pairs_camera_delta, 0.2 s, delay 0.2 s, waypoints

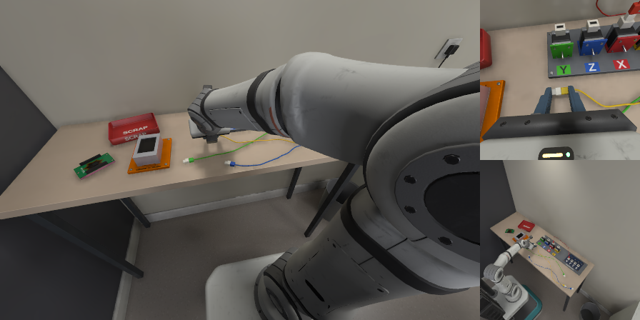R -101 -86 600, -15 10 98, 98 -14 16, 32. Base. Head -10 45. Camera 400, 0 -71 -71

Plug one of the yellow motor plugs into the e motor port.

position x=+11 y=+26 z=-12 rotation rx=+0.1 ry=-8.1 rz=-8.1 grip=-31 | base forward=+0 left=+0 turn_left=+0.0
